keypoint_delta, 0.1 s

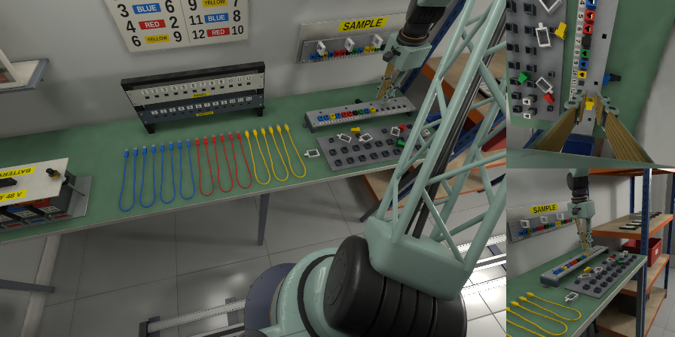R 558 641 787, 10 99 2, -23 1 97, 20. Base. Camera 1579, 0 84 55, 100 0 0

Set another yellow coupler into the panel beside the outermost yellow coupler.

R522495501454500499458500485 B500500500
